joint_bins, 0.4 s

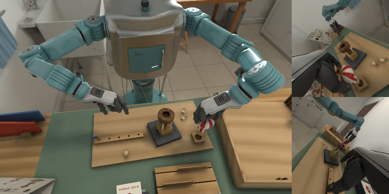R joints 93 61 -66 105 113 -58 -32, 543 -181 134, 9 25 -97, 33 91 26, 51, tips 15 2 124, 15 91 125, 7 44 74. L joints 105 22 -64 51 105 -90 -57, 645 133 156, 0 0 -100, -2 100 0, 36, tips 15 -11 125, 15 -79 125, 6 -44 68. Torso joints 160. Base. Camera 942 -124 668, -64 10 -76, 16 99 -1

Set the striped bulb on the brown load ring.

129 128 128 128 128 127 129 135 128 128 128 128 128 128 128 128 128 157 118 122 138 135 129 176 57 128 128 128 128 128 128 128 128 125 127 128 128 128
